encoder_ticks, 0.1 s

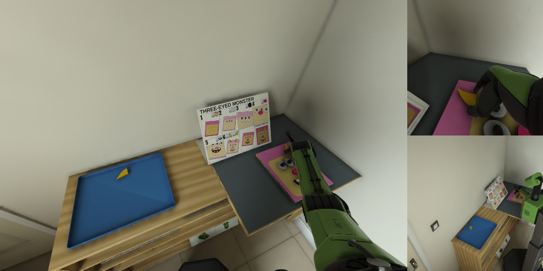R joints 29 33 51 -48 83, 608 -549 38, 44 7 -89, 15 -99 -1, 24, tips 14 20 124, 15 73 126, 6 44 68, -10 41 60. Torso joints 752. Base. Head -7 46. Camera 130 -10 709, 69 -8 -72, -12 -99 0
2377,2418,2623,1501,2988,24,14,20,124,15,73,126,6,44,68,-10,41,60,752,0,0,2048,1972,2569

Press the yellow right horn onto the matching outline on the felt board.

2396,2415,2612,1496,2978,26,14,19,124,15,76,126,6,43,72,-10,40,64,752,0,0,2048,1972,2569
